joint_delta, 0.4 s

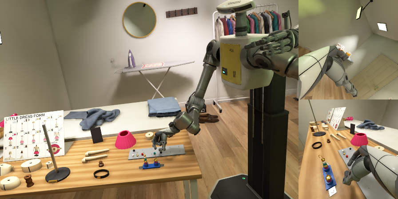R joints 27 2 -60 83 -23 -91 134, 603 41 803, 45 28 -85, 53 -85 1, 8, tips 17 34 122, 18 69 124, 7 47 80, -11 43 71. L joints -35 56 92 140 -114 68 -69, 329 530 1380, 97 -19 -11, -20 -98 -9, 104, tips 9 10 133, 25 -112 135, 6 -113 135, -11 -113 131. Torso joints 784. Base. Camera 800 1211 1481, -15 -94 -30, -97 20 -13

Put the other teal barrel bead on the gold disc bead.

R467512523495460477578501t500500500i500499500m500500500r500500500 L500501500499500501500500 B500500500
